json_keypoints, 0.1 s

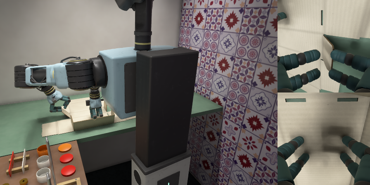R 432 87 16, 0 0 -100, -100 10 0, 68, tips 19 -43 131, 19 41 131, -19 40 131, -19 -37 130. L 556 243 53, -4 -44 -90, 8 89 -44, 14, tips 19 17 107, 19 -13 106, -19 -13 107, -19 16 106. Base. Camera -605 391 607, 81 -46 -37, -49 -87 1
{"right": {"points": [431.7, 86.8, 136.5, 475.4, 82.8, 16.5, 388.2, 91.1, 16.5], "thumb": [18.6, -43.1, 130.7], "index": [18.6, 40.7, 130.6], "middle": [-18.6, 40.4, 130.5], "ring": [-18.6, -37.0, 130.5]}, "left": {"points": [560.3, 295.2, 160.8, 556.9, 257.9, 45.6, 554.2, 227.4, 60.5], "thumb": [18.6, 17.5, 106.8], "index": [18.6, -12.8, 106.4], "middle": [-18.6, -13.1, 106.6], "ring": [-18.6, 16.0, 106.4]}, "base": [0.0, 0.0, 0.000]}

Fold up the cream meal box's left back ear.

{"right": {"points": [431.5, 86.2, 123.1, 477.4, 81.7, 3.1, 385.5, 90.3, 3.1], "thumb": [18.6, -44.8, 130.8], "index": [18.6, 44.0, 131.5], "middle": [-18.6, 44.4, 130.8], "ring": [-18.6, -43.9, 131.4]}, "left": {"points": [557.9, 260.5, 163.7, 554.6, 219.0, 49.9, 551.9, 189.5, 65.7], "thumb": [18.6, 15.6, 106.9], "index": [18.6, -13.9, 107.3], "middle": [-18.6, -14.1, 107.5], "ring": [-18.6, 14.5, 106.4]}, "base": [0.0, -0.1, 0.000]}
